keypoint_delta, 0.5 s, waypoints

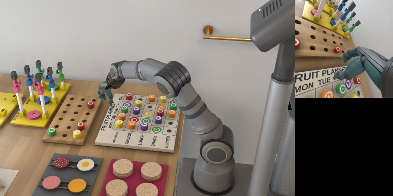R -171 897 1312, 1 100 0, -59 1 81, 42, tips 12 12 104, 21 66 106, 6 66 105. Base. Camera 984, 0 56 83, 100 1 0

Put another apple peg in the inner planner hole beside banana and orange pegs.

R426520550497500500496499500t500500500i500500500m500500500 B500500500
